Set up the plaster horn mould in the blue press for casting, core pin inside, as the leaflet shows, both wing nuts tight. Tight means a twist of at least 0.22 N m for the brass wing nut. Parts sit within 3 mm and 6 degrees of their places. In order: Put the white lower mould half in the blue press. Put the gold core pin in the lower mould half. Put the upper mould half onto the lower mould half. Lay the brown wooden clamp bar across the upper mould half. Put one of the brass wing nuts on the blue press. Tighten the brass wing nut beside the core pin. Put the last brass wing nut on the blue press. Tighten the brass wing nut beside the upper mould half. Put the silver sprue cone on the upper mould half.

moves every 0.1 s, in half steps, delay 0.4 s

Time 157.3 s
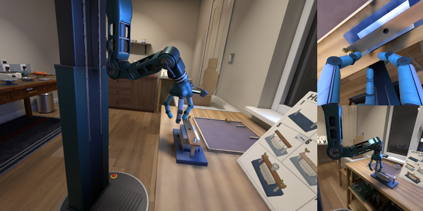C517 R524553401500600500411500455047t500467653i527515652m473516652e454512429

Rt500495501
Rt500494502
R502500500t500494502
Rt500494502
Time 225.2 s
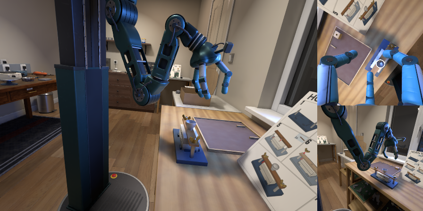C517 R544520378530594483405530502070t500457652i538522652m463522652e489532403

hold
hold
hold
hold
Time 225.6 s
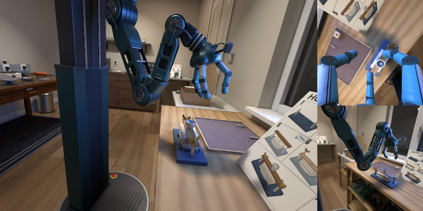C517 R544520378530594483405530502070t500457652i538522652m463522652e489532403

done
